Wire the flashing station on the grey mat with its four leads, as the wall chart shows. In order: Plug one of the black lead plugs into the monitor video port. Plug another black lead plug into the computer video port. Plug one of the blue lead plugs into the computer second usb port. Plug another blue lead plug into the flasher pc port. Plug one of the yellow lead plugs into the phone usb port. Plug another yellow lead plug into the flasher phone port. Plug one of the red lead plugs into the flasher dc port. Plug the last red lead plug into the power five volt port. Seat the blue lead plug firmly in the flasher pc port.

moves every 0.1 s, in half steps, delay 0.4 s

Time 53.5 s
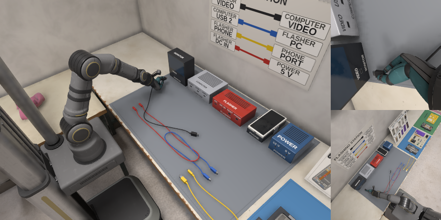C545 R475692499540519590508597476000t516529605i513546605m506538552e417605416

hold
hold
R517506511504500499500
R531512523506500500500
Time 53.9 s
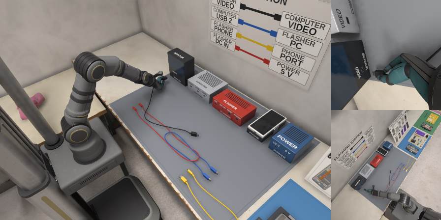C545 R475692500538517591508597479001t516529605i514547606m506538552e421606414

R542516529508500499500
R545516531509498501500
R539512526
R533508522
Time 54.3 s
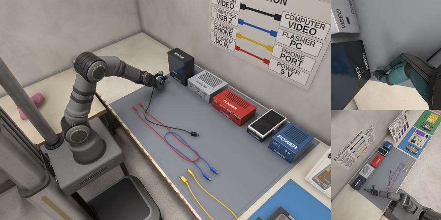C545 R476692500538516591508598479001t516529605i513547606m506538552e422607414

R522504513502500499500
hold
hold
hold
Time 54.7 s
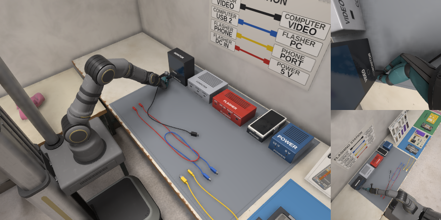C545 R482694504537513592508598483001t516529605i513547606m506538552e428611416

hold
hold
hold
R503498501503500501500
R505496502
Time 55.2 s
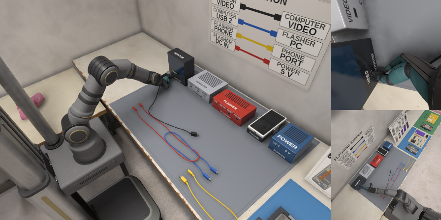C545 R484695506537512592508598484001t516529605i513547606m506538552e430613417

R507496502
R507496502503500501500
R505500502i502489496
R503502503
R502504506
R502502506503500501500
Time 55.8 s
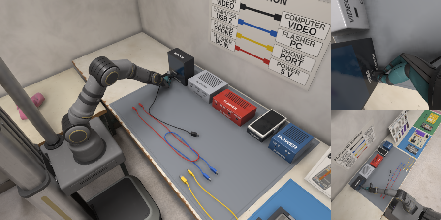C545 R485695506537511592508599485001t516529605i513547606m506538552e431614416

hold
R504498501503500503500
R507498502t500510497i502489496
Rt500512496i502487495
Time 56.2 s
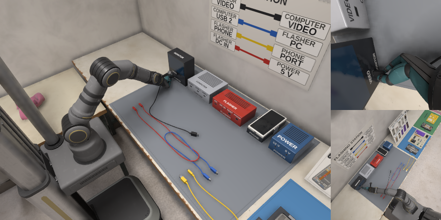C545 R485695507537511592507599486001t516529605i513547606m506538552e432614416

Rt500514495i502485494
R505498502t501516495i503483493
Rt501517494i503482492
Rt501519493i504480491
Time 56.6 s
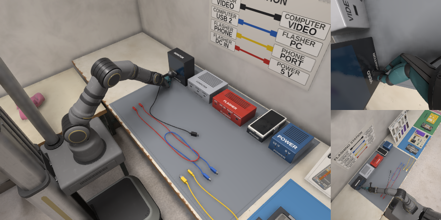C545 R486695507537510592506599487001t516529605i513547606m506538552e433615416

Ri502479490
Rt502519493
Ri503480491
hold
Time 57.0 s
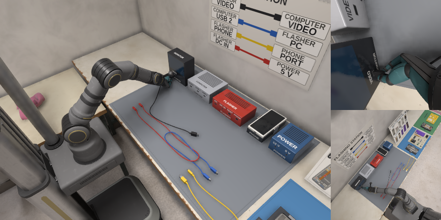C545 R486695507537510592506599487001t515529605i516547606m506538552e433615416

hold
Rt503527487i505473484
Rt503530485i505469481
R508498504t504531484i506469481
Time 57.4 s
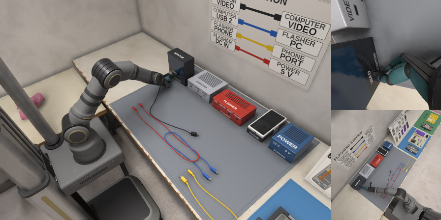C545 R486695507537510592506599487001t515529605i514547606m506538552e433615416

R508498506
R511498507
R513496508
R516496509
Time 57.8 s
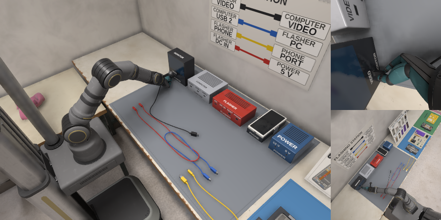C545 R486695507537510592506599487000t515529605i514546605m506538552e433615416

R518496508
R520496510
R521496512
hold
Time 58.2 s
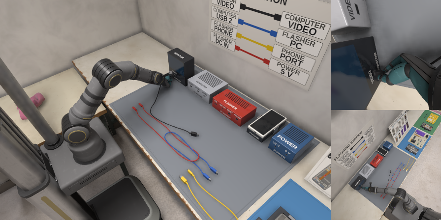C545 R486695508537510593506599487000t516530605i514546605m506538552e434616416

hold
hold
hold
hold
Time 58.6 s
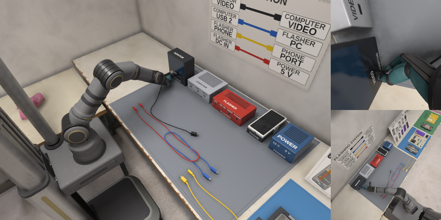C545 R488695509537510592506599487000t516530604i513547605m506538552e435617416

R504496501
R496496495
R495498493
hold
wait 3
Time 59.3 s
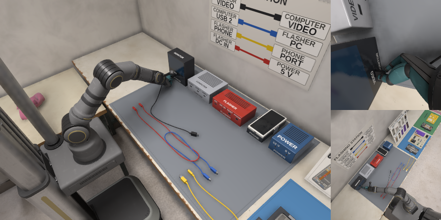C545 R487695508537510592506599487000t516530604i513547606m506538552e435617415

Rt501516494i503483493
Rt499500500i500499500
Rt500499500i500501500
Rt500498500i499501500
R499498498i499501499
Rt500498500i499501499
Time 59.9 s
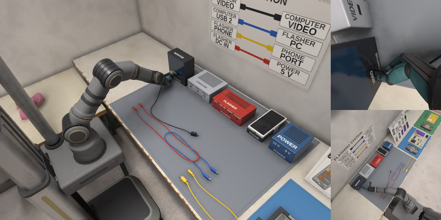C545 R487695508537510592506599487000t517530605i514547606m506538552e434616415

Rt498493500i499508499m500499504
Rt498493500i500511499
Rt497494500i500508500m500499507
Ri500503500m500500504
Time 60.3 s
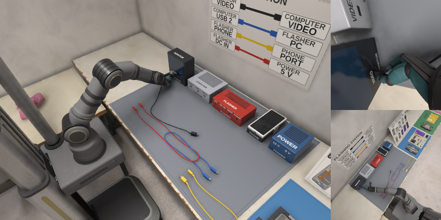C545 R487694508537510592506599487004t517527605i513550606m506538552e434616415

Rt498499500m499500505
Ri500499500
hold
Rm500500501
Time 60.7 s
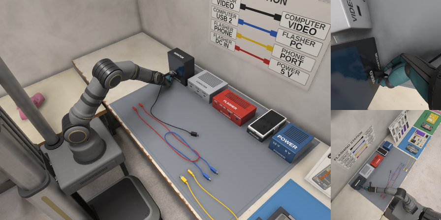C545 R487694508537510592506599487015t514521605i513560605m506536558e434616415

R495490487499502498500
R487472464497504497500
R479456435483510493500
R476444409466524487500e380424498
R479440387446536481500e356424507
R488438371437546478500e362438500
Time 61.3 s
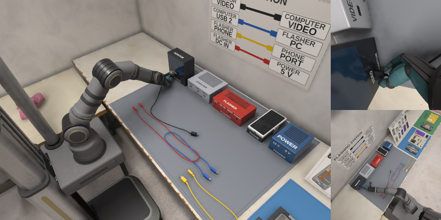C545 R487694508537510592506599487015t513520605i513559605m505536562e434615415

R502438357432550476500
R513446347429552479500
R519458340426552482500
R526470336423554487500
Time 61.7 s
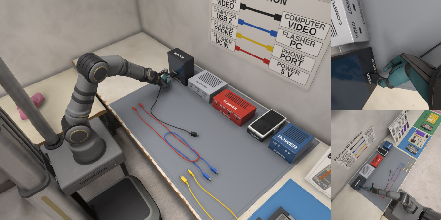C545 R483689496545520587509596473015t513520605i513559605m505536562e420606415

R531480336422552490500
R536490339421552494500
R538500344421552499500
R542508351422552500500
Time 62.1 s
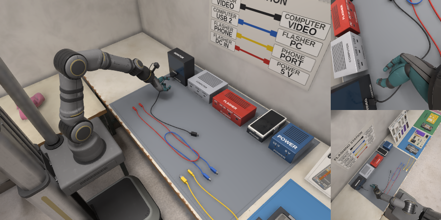C545 R484681474567541562508579439015t513520605i513559605m505536562e406600412

R543518359421552505500
R545526371422552509500
R544536386422552513500
R543546402423550517500
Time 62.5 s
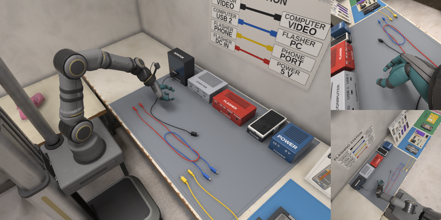C545 R489680449580556524491549413015t513520605i513559605m505536562e407600413

R538554423432544518500
R532558442448534514500
R523548462467522510500
R513532478482512504500
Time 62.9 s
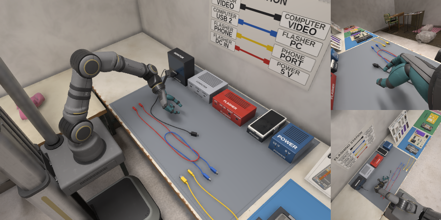C545 R494682429579560485469516406015t513520605i513559605m505536562e417608422

hold
hold
hold
hold
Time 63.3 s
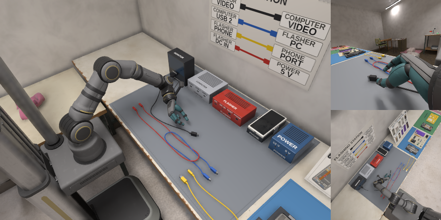C545 R500691416565554447448480417015t513520605i513559605m505536562e430623431

hold
hold
R507502489t500503499i500499500
R515502478t500508498i500494499m500500499
R525506463500498500500t500502500i500499500m500500501
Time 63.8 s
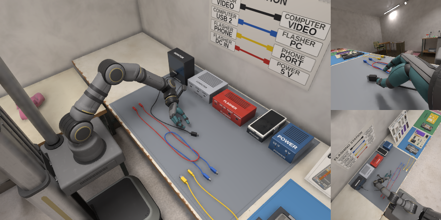C545 R500693414563553443447477419015t513520605i513559605m505536562e431625432

R531512455500496500500t500498500
R531526455
R528536460500494500500
R519542470
R511536483
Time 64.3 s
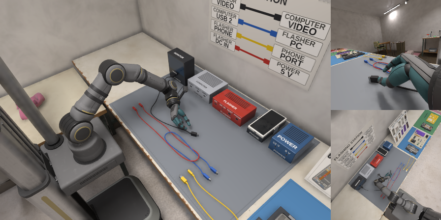C545 R503693411563553444447477419010t513524604i513557605m505536562e432626432

R506526492
hold
hold
Rt497499501
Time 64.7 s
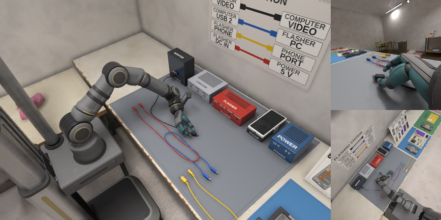C545 R506698405565553445449477417013t513521604i513558605m505536563e435628431

Rt496498501
Rt495497501
R502504495t496500501i500498500
Rt497503500i500496500
Rt497503500i500496500
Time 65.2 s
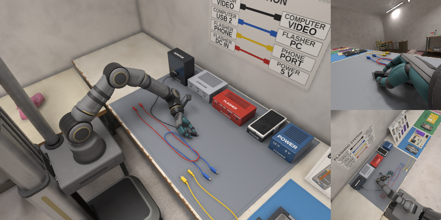C545 R507700405566553446449477417012t516523604i513558605m505536563e436629431

Rt497504500i500496500
Ri500495500
Rt496504500
Rt496505500i500495500
Rt496505500i500495500
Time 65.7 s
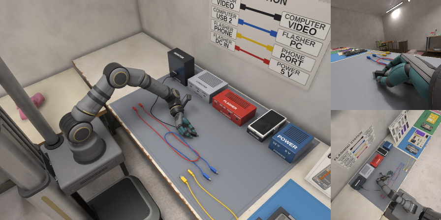C545 R507700405566553446449478417009t516524604i513555605m505536563e436629431

Rt496506499i500495500
Rt496504499i500498499
Rt497508497i501494497m500500498
Rt497511496i502490496m500500497
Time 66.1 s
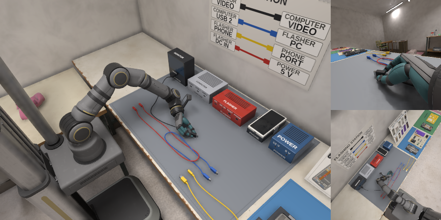C545 R507700405566553446449477417003t517527605i513549606m505536563e436629431

Rt497512495i502490496
Rt497512496m500500497
Rm500500497
hold
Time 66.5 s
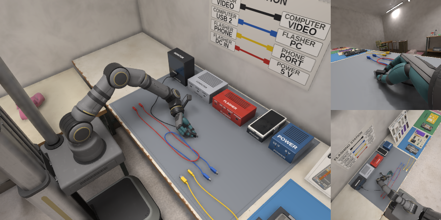C545 R507700405566553446449477417001t517528605i513548605m505536562e436629431

Rm500500497
hold
hold
R496472506506496500500t498516494i502485494m500500498
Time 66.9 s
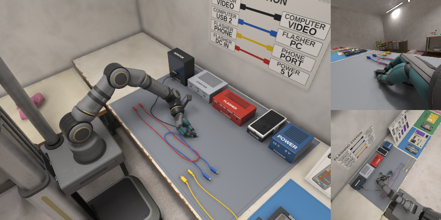C545 R507700405565553446449477417000t517529604i514547605m505536559e436629431

R492444513514490497500t499519493i503483493m500500498e463444486
R485422531533478490500t499516494i503485494
R478418546552466486500t499510497i502491497m500501498
R470428566569456484500t499508497i501492497
R466440582576450486500t500510497i501490496
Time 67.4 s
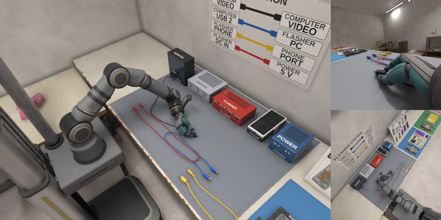C545 R507699405566553447450478416000t515529604i513547605m505537555e436629431

R464456600579448489500t501512496i502488495
R462468613580448491500t501515495i502487495
R463480622582448496500t501517494i502485494
R465492627582448498500t501518493i503484493
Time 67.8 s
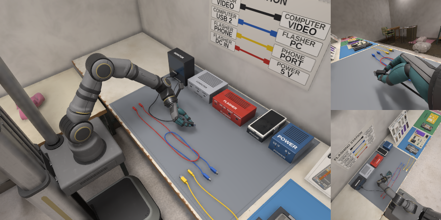C545 R504688413577558473464504407001t515529604i513548605m505538553e425614424

R468504630582446505500t501518493i503482492
R474512628581448507500
R480518616574450512500t502518493i498481491
R486520598566456512500
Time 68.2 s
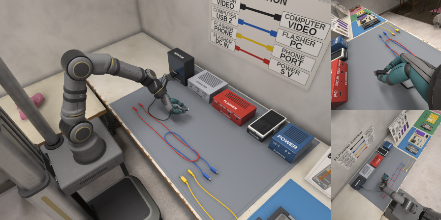C545 R499683431581556519490544411000t515530604i513548605m505538553e411602412

R494524583557460511500t506518493i499481491
R502524565548468510500
R507524550542472510500t507519493i501482492
R510520541538476510500i503484493
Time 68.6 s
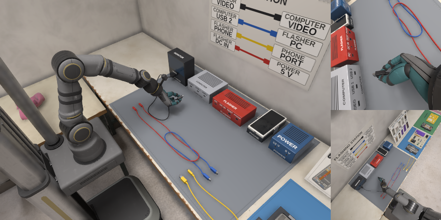C545 R495685451569543559508576435000t513530604i518547605m505538553e407599407

R511518536536478511500
R515514537536478511500t499517493i503483493
R520518538533480509500
R525520534529482509500
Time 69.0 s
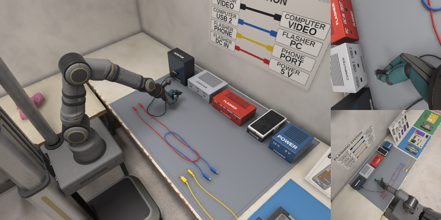C545 R494689462555529579513590458000t519530604i513547605m505538553e413600404

R521516524522488507500t496516493i500480490
hold
R506504504t499516494i500481491
Rt500512496i500488495
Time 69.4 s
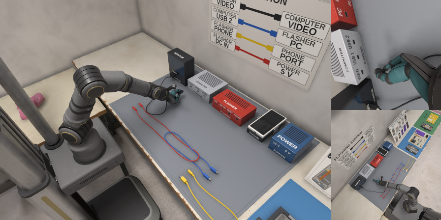C545 R495691468545517588511596476000t520531604i517548606m505538553e427606392

Rt499508498i500493498
hold
hold
Ri501492497
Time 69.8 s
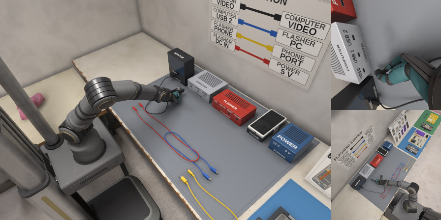C545 R497692471541511591510598483000t518530604i513547605m505538553e435613385

hold
hold
R517504511496496495500
R530506523493492492500
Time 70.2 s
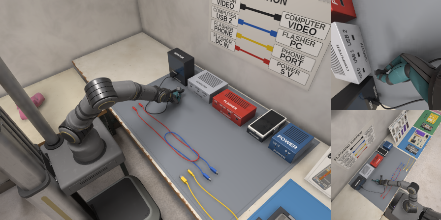C545 R497693471541511591510598484001t517530605i513548606m505538553e435613385

R541510530490490491500
R541510532488490491500
R537508527
R529504522
